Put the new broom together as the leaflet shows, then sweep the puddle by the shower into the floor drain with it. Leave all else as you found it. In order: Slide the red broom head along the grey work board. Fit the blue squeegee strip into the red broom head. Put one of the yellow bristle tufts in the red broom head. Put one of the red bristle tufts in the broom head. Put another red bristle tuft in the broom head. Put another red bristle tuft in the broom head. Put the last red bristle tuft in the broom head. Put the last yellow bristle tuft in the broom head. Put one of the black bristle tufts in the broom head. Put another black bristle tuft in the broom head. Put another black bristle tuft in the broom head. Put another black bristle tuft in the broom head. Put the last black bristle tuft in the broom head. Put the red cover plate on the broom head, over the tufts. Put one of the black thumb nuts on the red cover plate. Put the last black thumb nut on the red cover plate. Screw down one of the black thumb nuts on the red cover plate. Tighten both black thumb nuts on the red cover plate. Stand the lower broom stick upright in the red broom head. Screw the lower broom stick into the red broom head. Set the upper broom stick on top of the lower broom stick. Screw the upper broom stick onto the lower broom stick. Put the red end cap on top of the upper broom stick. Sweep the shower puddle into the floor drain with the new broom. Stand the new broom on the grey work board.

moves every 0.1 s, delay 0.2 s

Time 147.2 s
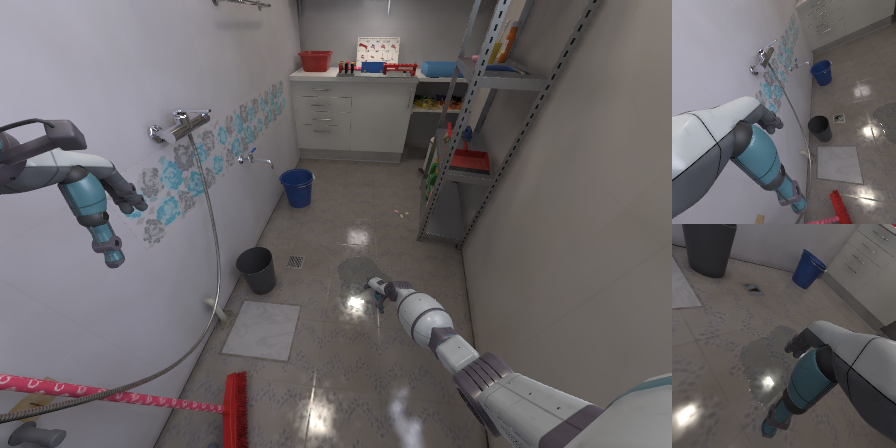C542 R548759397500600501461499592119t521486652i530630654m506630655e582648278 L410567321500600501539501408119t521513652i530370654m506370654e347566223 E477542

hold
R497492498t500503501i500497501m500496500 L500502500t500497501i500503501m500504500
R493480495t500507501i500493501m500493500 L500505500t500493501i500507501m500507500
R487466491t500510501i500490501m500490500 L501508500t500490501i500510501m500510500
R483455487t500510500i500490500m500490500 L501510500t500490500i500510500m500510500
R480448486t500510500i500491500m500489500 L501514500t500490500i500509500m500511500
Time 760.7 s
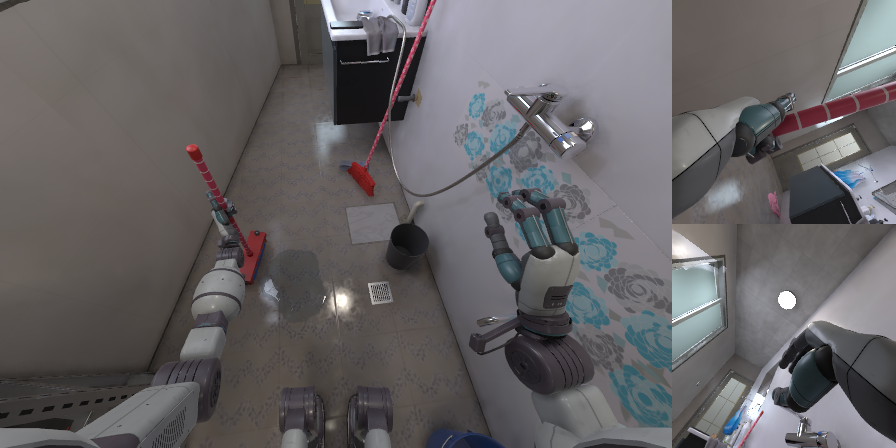C558 R572581304487500599495400500037t522530653i529586654m506587654e605617141 L400680393546474585588501453000t584382598i531457579m508453568e422650236 E500558

hold
hold
hold
L501498501
R501500500 L501498502
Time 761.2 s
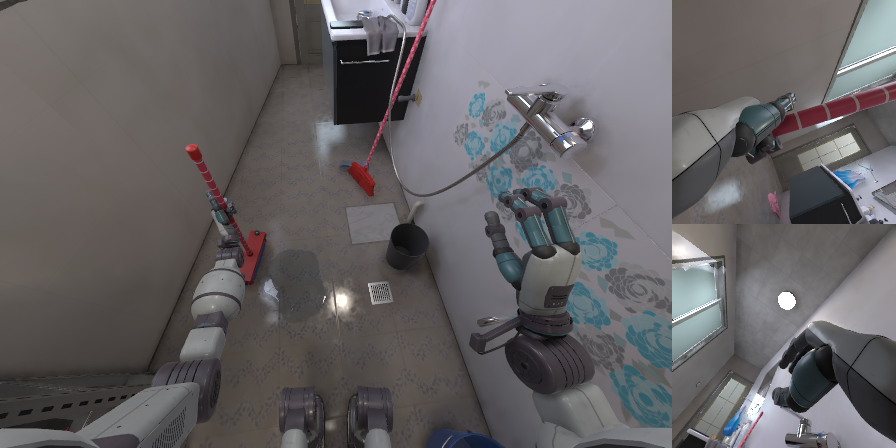C558 R572581304487500599495400500037t522530653i529586654m506587654e605617141 L400679393546474585588501453000t584382598i531457579m508453568e422650236 E500558

hold
hold
hold
R500500499
L500499500
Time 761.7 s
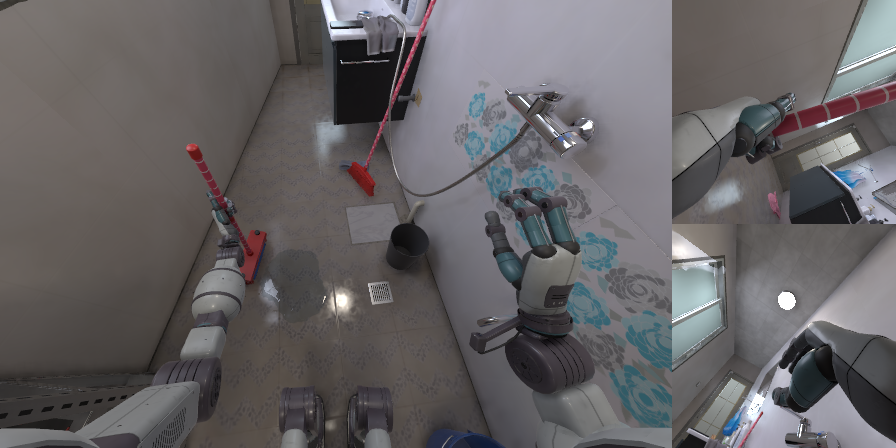C558 R573581304487500599495400500037t522530653i529586654m506587654e605617141 L400679394546474585588501453000t584382598i531457579m508453568e422650237 E500558

L500501500
L500503500
L500503500
L500503500
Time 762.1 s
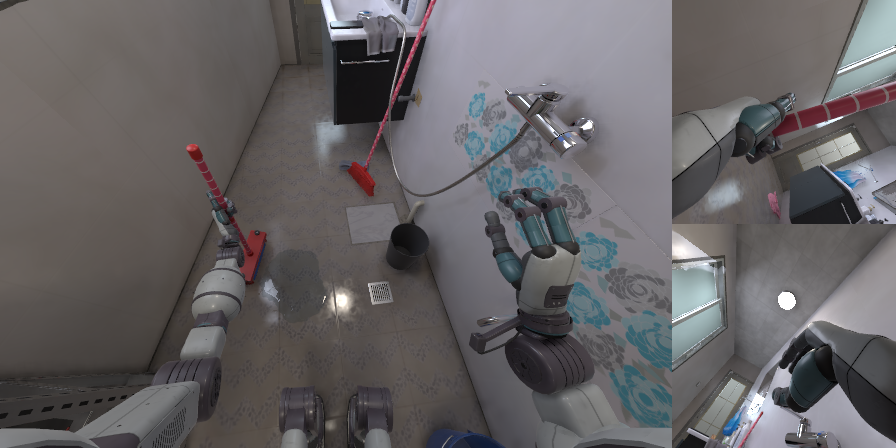C558 R573581304487500599495400500037t522530653i529586654m506587654e605617141 L400680394546474585588501453000t584382598i531457579m508453568e422650237 E500558

L500503500
L500503500
L500503500
L500503500
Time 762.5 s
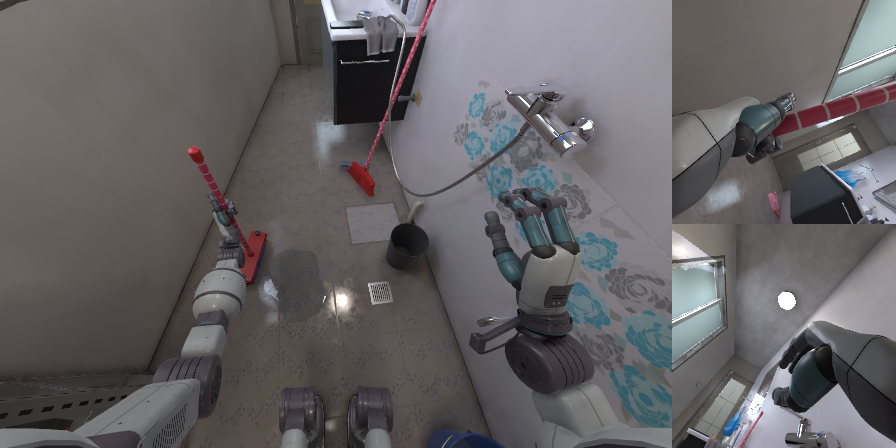C558 R573581304487500599495400500037t522530653i529586654m506587654e605617141 L400682394546474585588501453000t584382598i531457579m508453568e422650238 E500558

L500504500
L500503500
L501503500
L501503501
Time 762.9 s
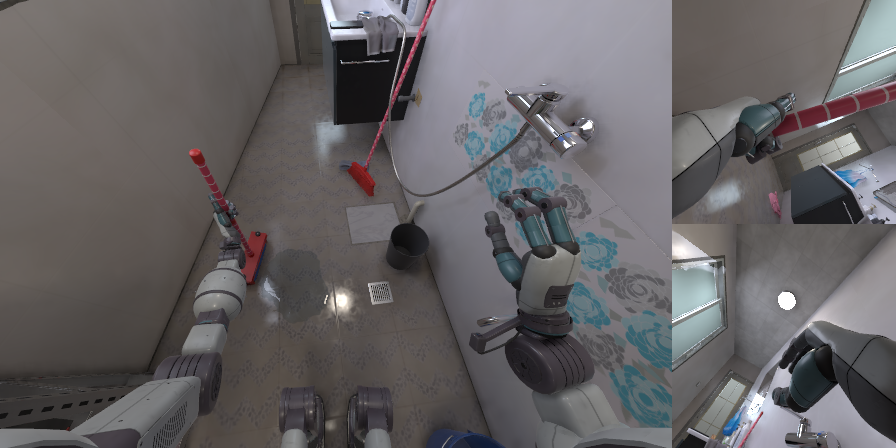C558 R573581304487500599495400500037t522530653i529586654m506587654e605617141 L400684394546474585588501453000t584382598i531457579m508453568e422650240 E500558

L500503501
L500498500
hold
hold
